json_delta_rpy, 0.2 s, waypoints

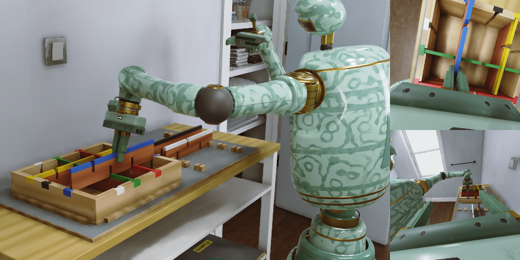R 431 -81 375, -17 98 -7, 98 17 10, 110. L 456 569 116, 0 33 -94, 100 0 0, 7. Base. Camera -426 1535 556, 53 -81 -27, -83 -55 3

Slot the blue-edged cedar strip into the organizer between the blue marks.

{"right": {"position": {"x": -0.2, "y": 0.0, "z": -0.1}}, "left": {"position": {"x": -0.1, "y": -0.1, "z": -50.2}, "rotation": {"roll": 0.0, "pitch": -0.2, "yaw": -0.5}, "grip": 0.00}, "base": {"forward": 0.2, "left": 0.5, "turn_left": 0.1}}
